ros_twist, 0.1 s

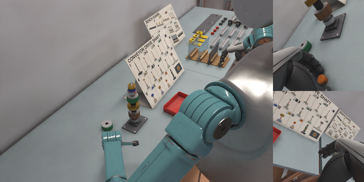R 404 -338 213, 0 0 -100, 100 0 0, 96, tips 15 -12 123, 21 106 124, 4 106 125. L 427 323 14, 0 -1 -100, -96 28 0, 33, tips 15 -22 124, 24 -71 125, 6 -69 125. Base. Camera -194 554 844, 69 -39 -61, -54 -84 -6

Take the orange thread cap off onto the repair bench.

right_twist: {linear: {x: 0.000, y: 0.000, z: 0.000}, angular: {x: 0.00, y: 0.00, z: 0.00}}
right_gripper: {position: 0.096}
right_thumb: {thumb_x: 0.000, thumb_y: 0.000, thumb_z: 0.000}
right_index: {index_x: 0.000, index_y: 0.000, index_z: 0.000}
right_middle: {middle_x: 0.000, middle_y: 0.000, middle_z: 0.000}
left_twist: {linear: {x: 0.000, y: -0.001, z: 0.078}, angular: {x: 0.00, y: -0.01, z: -0.05}}
left_gripper: {position: 0.049}
left_thumb: {thumb_x: 0.001, thumb_y: 0.044, thumb_z: 0.005}
left_index: {index_x: 0.000, index_y: -0.043, index_z: 0.000}
left_middle: {middle_x: 0.005, middle_y: -0.042, middle_z: 0.004}
cmd_vel: {linear: {x: 0.000, y: 0.000}, angular: {z: 0.00}}
